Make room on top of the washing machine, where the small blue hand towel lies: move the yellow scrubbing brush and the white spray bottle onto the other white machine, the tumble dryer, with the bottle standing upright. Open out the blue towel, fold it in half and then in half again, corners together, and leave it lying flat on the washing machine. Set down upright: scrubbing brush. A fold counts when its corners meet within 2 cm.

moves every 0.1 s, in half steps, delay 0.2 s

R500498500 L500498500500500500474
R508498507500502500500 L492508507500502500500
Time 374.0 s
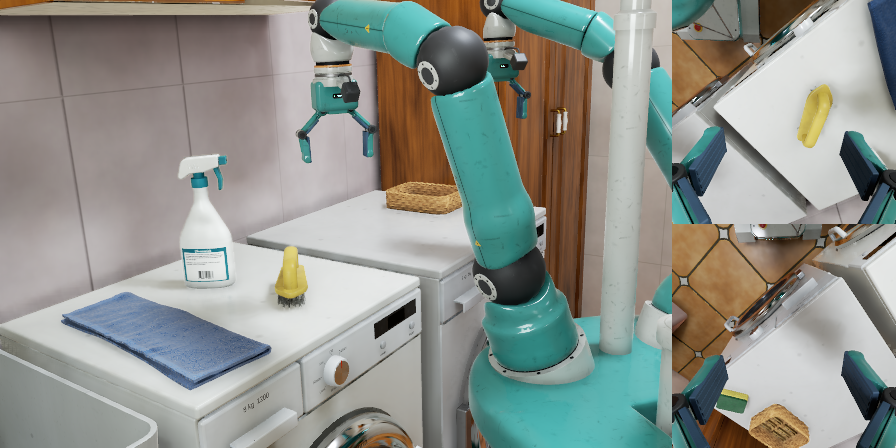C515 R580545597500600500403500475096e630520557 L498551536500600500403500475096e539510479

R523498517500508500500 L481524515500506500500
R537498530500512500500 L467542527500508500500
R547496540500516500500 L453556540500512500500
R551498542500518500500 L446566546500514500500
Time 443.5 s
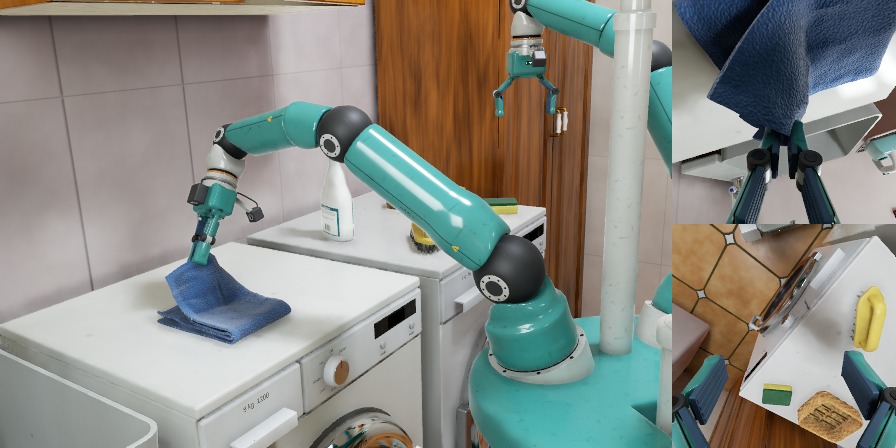C515 R598545611500600500400500496096e639520562 L435589537474581447564473428006e505533520

L554440458503498494500
L557450454505496493500
L561460452505496493500
L561480452507496492500
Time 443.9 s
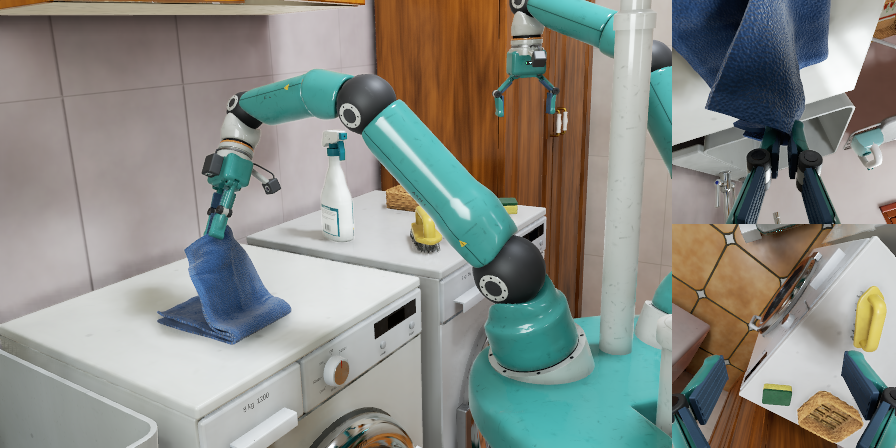C515 R598545611500600500400500496096e639520562 L446576528478583449564473428006e514522509

L557498454507498492500
L544506464505498493500
L532504475
L516502489501498497500
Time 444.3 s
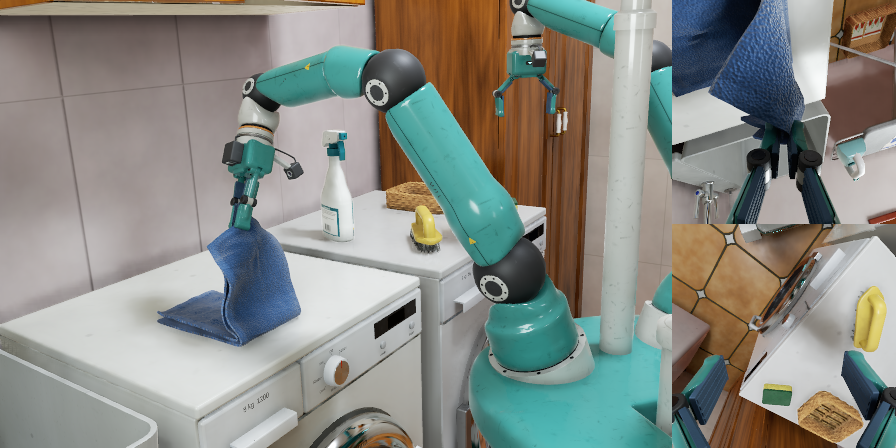C515 R598545611500600500400500496096e639520562 L459573518483586453563473428006e523515498

hold
L499498498
hold
hold
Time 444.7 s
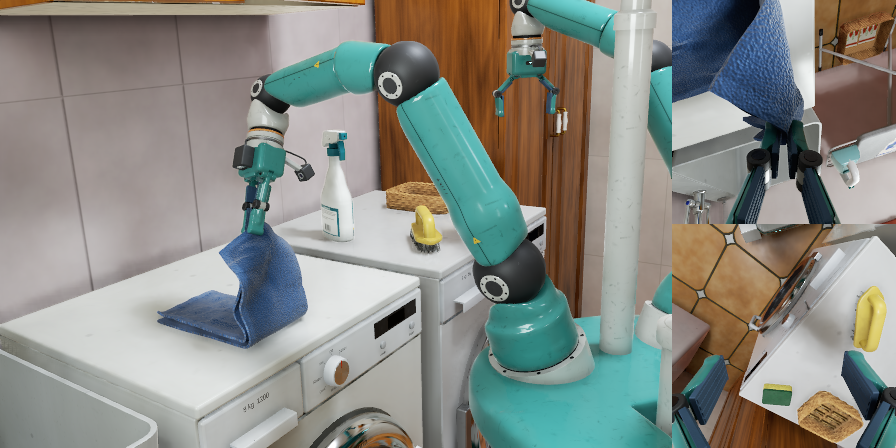C515 R598545611500600500400500496096e639520562 L462574516485587453564473428006e525514496

hold
hold
hold
hold
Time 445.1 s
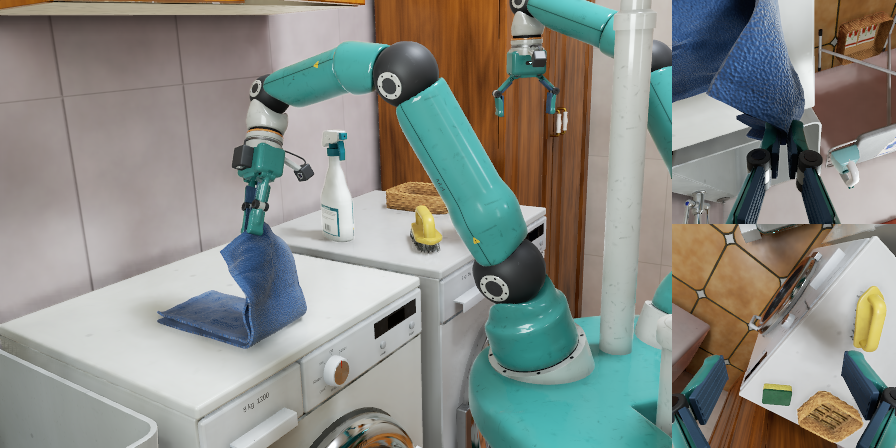C515 R598545611500600500400500496096e639520562 L462574516485587453564472428006e525515496

hold
hold
L484504511498500501500
L463510528497500504500
L444516543496500505500
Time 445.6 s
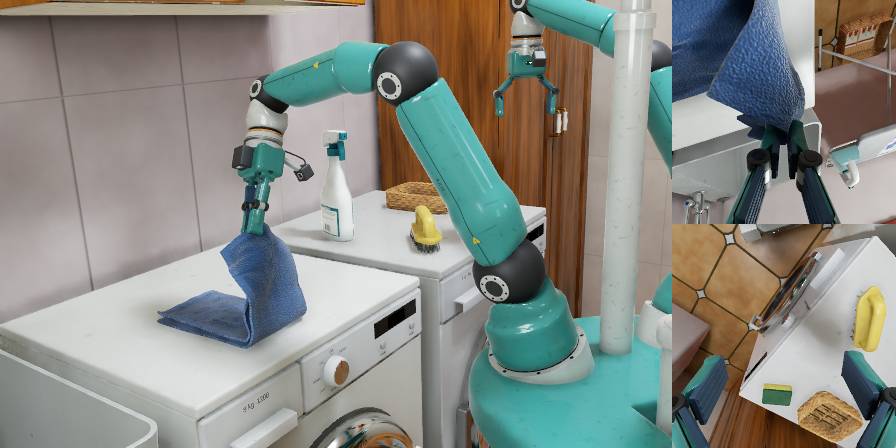C515 R598545611500600500400500496096e639520562 L461574516485587453564472428006e523515498

L433522549494500506500
L432534550495502507500
L435546548495502507500
L439556543495500507500
